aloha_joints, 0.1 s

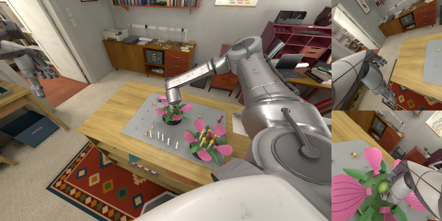R joints 83 61 -106 101 -130 65 -68, 615 -316 107, -1 -1 -100, 80 -60 -1, 17, tips 15 26 134, 17 71 135, 7 49 67, -11 47 60. L joints 78 65 -45 129 73 -99 76, 587 193 483, 0 0 -100, -100 0 0, 104, tips 9 10 133, 25 -112 135, 6 -113 135, -11 -113 131. Torso joints 837. Base. Head -25 47. Camera 129 -33 695, 62 -29 -73, -42 -91 0
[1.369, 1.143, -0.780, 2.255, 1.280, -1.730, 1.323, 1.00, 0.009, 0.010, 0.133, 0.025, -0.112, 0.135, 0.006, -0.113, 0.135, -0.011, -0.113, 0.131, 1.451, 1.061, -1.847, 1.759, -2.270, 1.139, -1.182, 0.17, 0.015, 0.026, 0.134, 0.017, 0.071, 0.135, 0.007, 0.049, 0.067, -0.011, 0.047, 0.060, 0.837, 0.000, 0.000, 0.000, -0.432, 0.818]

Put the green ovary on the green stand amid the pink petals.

[1.370, 1.140, -0.783, 2.250, 1.278, -1.730, 1.321, 1.00, 0.009, 0.010, 0.133, 0.025, -0.112, 0.135, 0.006, -0.113, 0.135, -0.011, -0.113, 0.131, 1.435, 1.052, -1.849, 1.748, -2.283, 1.131, -1.175, 0.02, 0.018, 0.057, 0.124, 0.021, 0.042, 0.123, 0.007, 0.049, 0.067, -0.012, 0.046, 0.060, 0.836, 0.000, 0.000, 0.000, -0.433, 0.818]
